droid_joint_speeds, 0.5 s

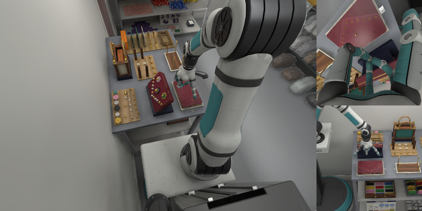R joints 11 17 122 1 42 -103, 488 -83 161, 0 1 -100, -1 100 1, 9, tips 0 -12 132, 102 -33 138, 8 10 133, -7 10 133, -102 -33 138. Torso joints 755. Base. Head -12 60. Camera 7 173 825, 49 -10 -87, -21 -98 0

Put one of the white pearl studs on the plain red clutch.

[0.33, 0.45, -0.29, -0.01, -0.16, -0.40, 0.97, 0.000, 0.000, 0.000, 0.000, 0.000, 0.000, 0.000, 0.000, 0.000, 0.000, 0.000, 0.000, 0.000, 0.000, 0.000, 0.000, 0.000, 0.000, 0.000, 0.00, 0.00]
